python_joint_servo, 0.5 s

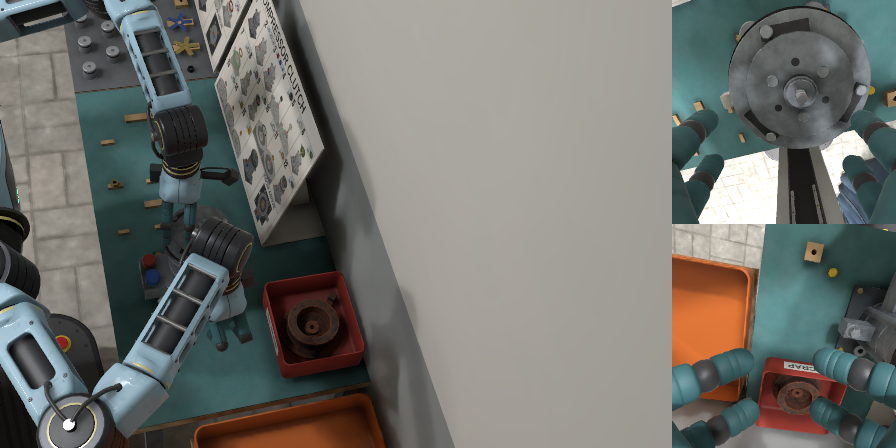R joints 114 82 -101 126 -79 99 129, 369 -315 237, 0 0 -100, -9 100 0, 32, tips 19 -24 109, 19 24 109, -19 24 110, -19 -24 109. L joints 108 1 -97 91 -73 83 -24, 376 -89 215, 0 0 -100, -36 -93 0, 90, tips 19 53 131, 19 -53 131, -19 -54 131, -19 53 131. Torso joints 696. Base. Camera 135 -960 1553, 30 48 -82, 93 -35 13
right.servo_j([1.991, 1.427, -1.754, 2.193, -1.385, 1.725, 2.260])
right.gripper.move(0.032)
right.move_thumb(0.019, -0.024, 0.109)
right.move_index(0.019, 0.024, 0.109)
right.move_middle(-0.019, 0.024, 0.110)
right.move_ring(-0.019, -0.024, 0.109)
left.servo_j([1.878, 0.025, -1.698, 1.591, -1.266, 1.447, -0.414])
left.gripper.move(0.090)
left.move_thumb(0.019, 0.053, 0.131)
left.move_index(0.019, -0.053, 0.131)
left.move_middle(-0.019, -0.054, 0.131)
left.move_ring(-0.019, 0.053, 0.131)
torso.move(0.696)
base.move(0.000, 0.000, 0.000)

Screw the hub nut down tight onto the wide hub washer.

right.servo_j([1.989, 1.427, -1.756, 2.193, -1.387, 1.723, 2.259])
right.gripper.move(0.033)
right.move_thumb(0.019, -0.025, 0.109)
right.move_ring(-0.019, -0.024, 0.108)
left.servo_j([1.972, 0.141, -1.749, 1.762, -1.193, 1.390, 0.279])
left.gripper.move(0.049)
left.move_thumb(0.019, 0.032, 0.131)
left.move_index(0.019, -0.031, 0.131)
left.move_middle(-0.019, -0.031, 0.131)
left.move_ring(-0.019, 0.031, 0.131)
